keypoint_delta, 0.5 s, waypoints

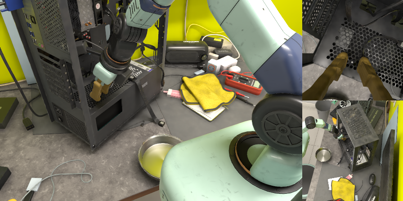R -126 385 480, -41 89 20, 44 0 90, 19. Camera 564, 2 65 76, 100 -3 0

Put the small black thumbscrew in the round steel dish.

R495512503504499509496499491
